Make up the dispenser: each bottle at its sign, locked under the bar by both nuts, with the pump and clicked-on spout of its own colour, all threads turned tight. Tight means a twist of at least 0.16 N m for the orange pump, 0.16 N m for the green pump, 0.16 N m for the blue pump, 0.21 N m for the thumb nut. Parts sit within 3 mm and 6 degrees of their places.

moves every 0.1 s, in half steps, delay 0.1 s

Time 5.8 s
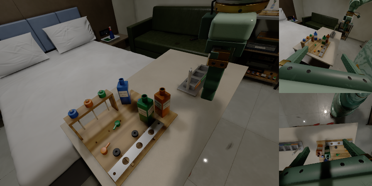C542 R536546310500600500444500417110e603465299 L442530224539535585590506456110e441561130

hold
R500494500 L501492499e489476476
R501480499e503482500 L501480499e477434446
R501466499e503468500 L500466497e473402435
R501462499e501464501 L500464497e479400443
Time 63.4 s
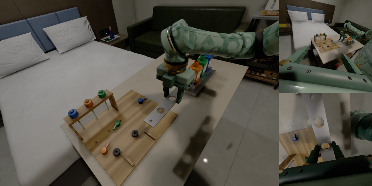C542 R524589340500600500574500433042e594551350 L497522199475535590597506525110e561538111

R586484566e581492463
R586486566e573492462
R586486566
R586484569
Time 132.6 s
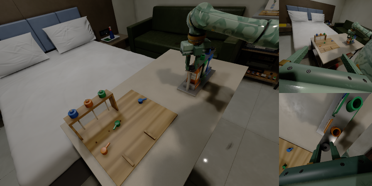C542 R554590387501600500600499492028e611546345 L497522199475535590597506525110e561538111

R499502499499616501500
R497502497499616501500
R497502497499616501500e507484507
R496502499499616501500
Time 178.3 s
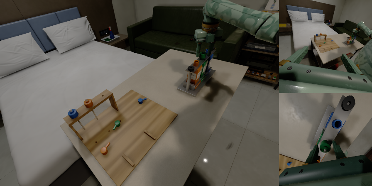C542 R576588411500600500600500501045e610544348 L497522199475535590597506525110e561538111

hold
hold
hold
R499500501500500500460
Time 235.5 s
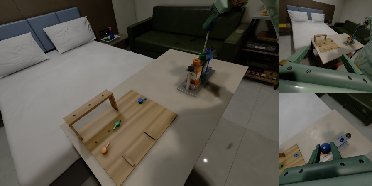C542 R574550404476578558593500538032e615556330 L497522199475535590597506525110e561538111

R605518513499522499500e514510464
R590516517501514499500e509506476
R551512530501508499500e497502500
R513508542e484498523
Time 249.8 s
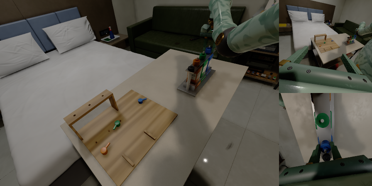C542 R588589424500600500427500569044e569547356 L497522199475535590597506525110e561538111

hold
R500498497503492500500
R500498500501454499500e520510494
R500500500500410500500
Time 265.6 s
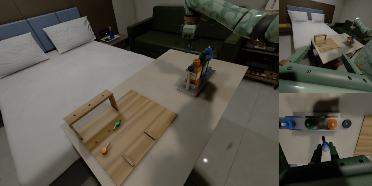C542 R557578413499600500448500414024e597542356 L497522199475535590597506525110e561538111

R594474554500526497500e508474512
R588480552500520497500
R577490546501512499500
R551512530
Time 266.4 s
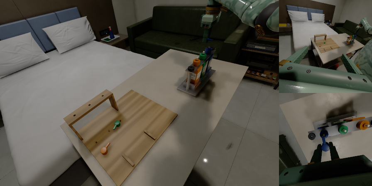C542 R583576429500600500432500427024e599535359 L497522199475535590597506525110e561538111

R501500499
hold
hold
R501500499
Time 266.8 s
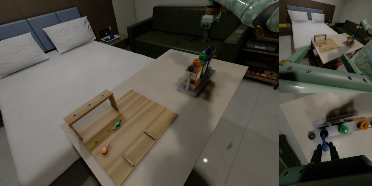C542 R583576429500600500432500426024e599535359 L497522199475535590597506525110e561538111

R504502496
R507504493
R508504491500498500500
R508502491
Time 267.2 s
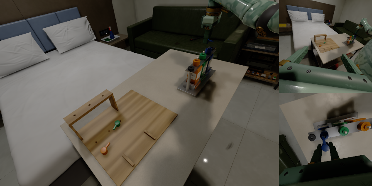C542 R585577427500600500433500426024e600537358 L497522199475535590597506525110e561538111

R508502491499498499500
R508504491499498499500
R508504494
R508504494500498500500
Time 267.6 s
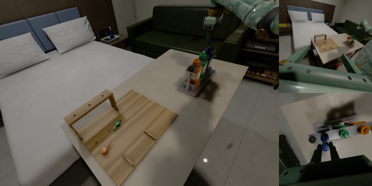C542 R586578426500600499434500425024e601537357 L497522199475535590597506525110e561538111

R508504491
R508504491500498500500
R507504493
R504504496
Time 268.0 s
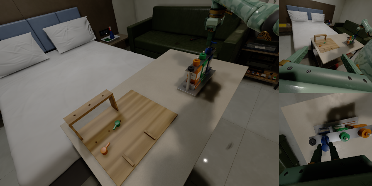C542 R588579424500600500434500424024e603539356 L497522199475535590597506525110e561538111

R503506497
R501508499
R500508500
R500508500
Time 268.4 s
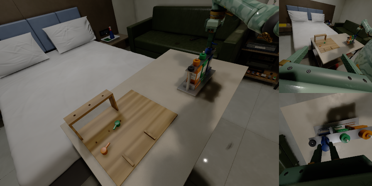C542 R588580424500600499435500424024e603539355 L497522199475535590597506525110e561538111

R500508500
R501510501
R501508501
R501506499
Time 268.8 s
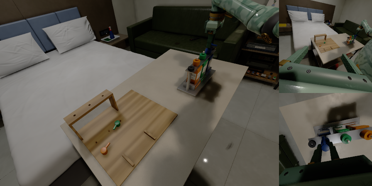C542 R588582424500600499435500424024e603540355 L497522199475535590597506525110e561538111

R501506499
R500508500
R500512500
R501516499
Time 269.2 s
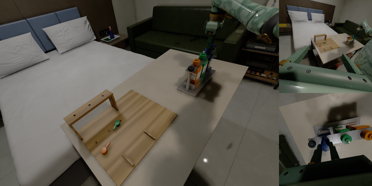C542 R588582424500600500435500424024e603540355 L497522199475535590597506525110e561538111

R501518499
R501522499
R500524500
R500502503500500500500
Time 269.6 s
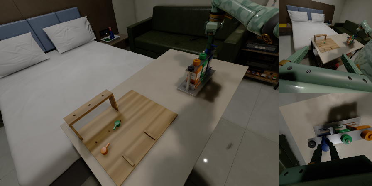C542 R588583424501600500435501424024e602540355 L497523198475535590597506525110e561538111

hold
hold
R501502499500500500500
hold
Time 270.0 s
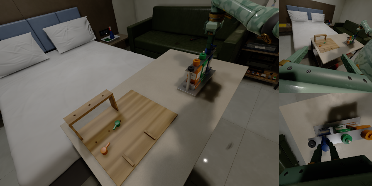C542 R588583424501600500435500424024e603540355 L497522199475535590597506525110e561538111

hold
R499498499
R500496497
R501494499
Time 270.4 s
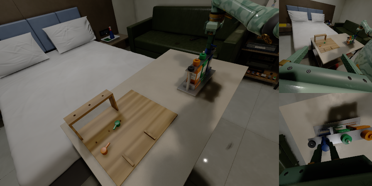C542 R588583424500600500435500424024e603540354 L497522199475535590597506525110e561538111

hold
R500496500
hold
R500496500500500500514
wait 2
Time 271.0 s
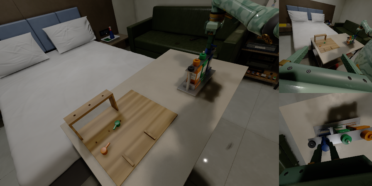C542 R588582424500600500435500424036e603540354 L497522199475535590597506525110e561538111

hold
R500496500
R500478500
R497456497
R482438487503496500500
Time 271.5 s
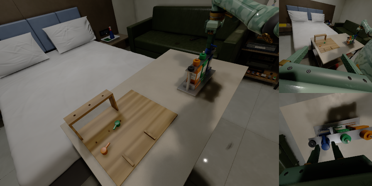C542 R588580424500600500435500424038e603539355 L497522199475535590597506525110e561538111

R464434475507492498506
R440458459511486497500
R421488447515478495500e513524477
R417508445515470495500e509528476
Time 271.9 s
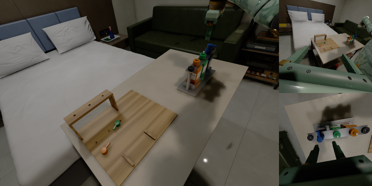C542 R581569419502600505439505421044e608537354 L497522199475535590597506525110e561538111

R420516448515466495500e509518481
R427520449514464494500e504518484
R430522452514464491500e492524488
R429522453514466491500e484526491
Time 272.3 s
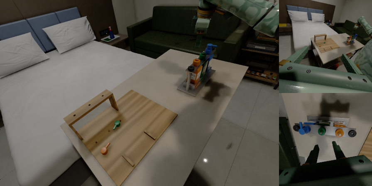C542 R563572407504598520462520409044e609543349 L497522199475535590597506525110e561538111

R429520453515466489500e481520494
R430520452514466488500e479516499
R432520453512466487500e476510505
R430522455512468484500e472504512
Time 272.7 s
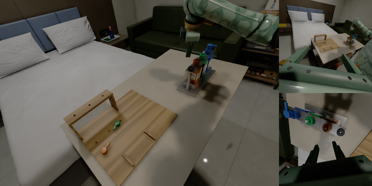C542 R550576399506595530485531406044e606546348 L497522199475535590597506525110e561538111

R429522453512468484500e465500517
R427524449506466484500e458496522
R427524446501464484500e452492526
R426524445498464485500e443488529
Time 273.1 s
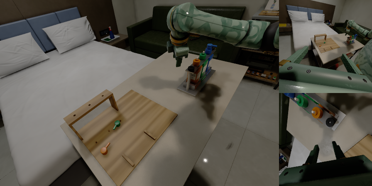C542 R535580389509591539511538408044e598546352 L497522199475535590597506525110e561538111

R424526444495466485500e435488527
R423528445495466485500e427488523
R424528447494466483500e423490519
R426528445494464483500e418494512
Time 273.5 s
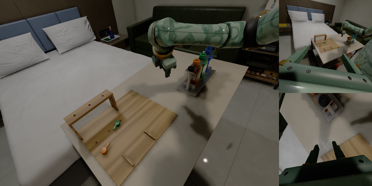C542 R517587376511591541542533415044e581543359 L497522199475535590597506525110e561538111

R424528444494464483500e418502501
R423530445494464486500e419516485
R423530445494466486500e420528472
R424530444492466485500e420536459
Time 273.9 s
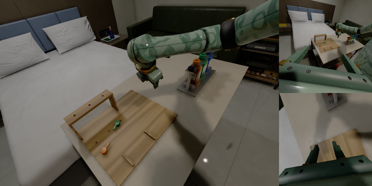C542 R501593365512591540565524428044e563545357 L497522199475535590597506525110e561538111

R424530444492464485500e423536451
R424532444494464486500e424532444
R424532444495464485500e425528439
R420532442494466486500
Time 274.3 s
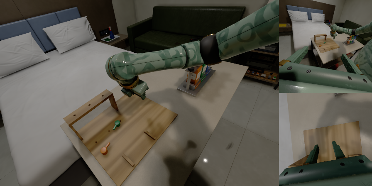C542 R485600354513591540584512446044e547552346 L497522199475535590597506525110e561538111

R417534440494468486500
R417534440494474489500
R423534442495480493500
R439526452497488497500
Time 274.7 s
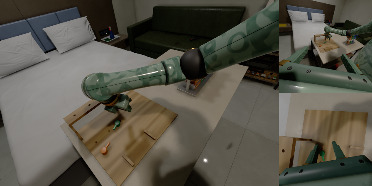C542 R470606344514591539593502463044e534553335 L497522199475535590597506525110e561538111

R455518464
R475510480
hold
hold
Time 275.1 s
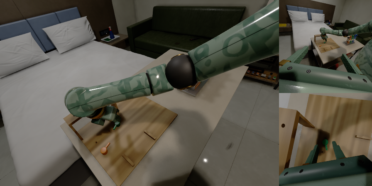C542 R460610337514591539595500468044e524551326 L497522199475535590597506525110e561538111

hold
hold
R502520507500502500500
R501542514500504500500
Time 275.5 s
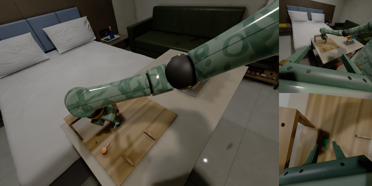C542 R460610336513591539595500468044e524551326 L497522199475535590597506525110e561538111

R504552517
R504550517500502500500
R503544514
R502534510
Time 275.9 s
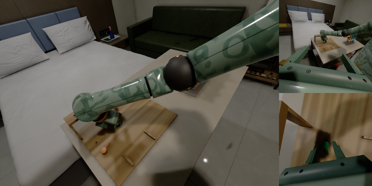C542 R461620340515591539594500466044e523551324 L497522199475535590597506525110e561538111

R503520506
hold
hold
R501498499500500500460
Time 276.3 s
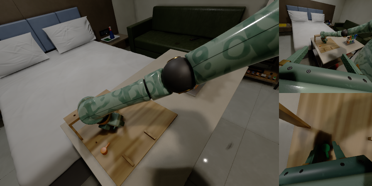C542 R461625341515591539594500466044e522551322 L497522199475535590597506525110e561538111

R501498499500500500460
R500500500500500500460
R500500500500500500490
R500500500500500500490
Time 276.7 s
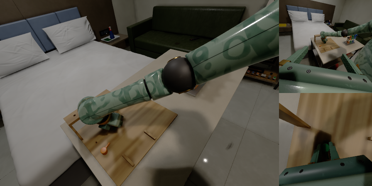C542 R461625341515591539594500465024e522551322 L497522199475535590597506525110e561538111

R500500500500500500490
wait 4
R500478500
R503452503
R514426508
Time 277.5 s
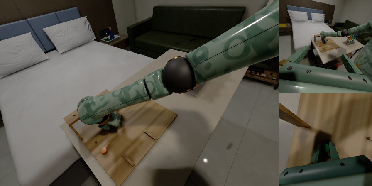C542 R461622341514591539594500466024e523551324 L497522199475535590597506525110e561538111

R529414516
R549416529
R568426541
R584440547
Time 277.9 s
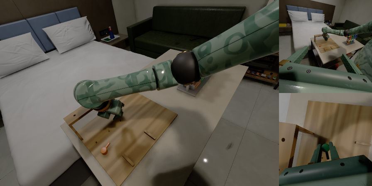C542 R466607344514591539594501466024e531552333 L497522199475535590597506525110e561538111

R591452551e581482577
R594462554e584470580
R596466555e587460577
R599470555e589452571
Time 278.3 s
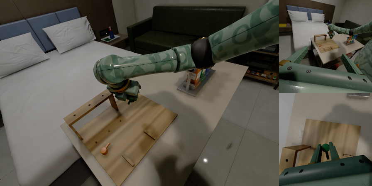C542 R484597354513591539594501466024e548549348 L497522199475535590597506524110e561538111

R597470554500496497500e593444564
R594470551500486497500e600450548
R590470550499474499500e610470525
R584472550500466500500e616496501
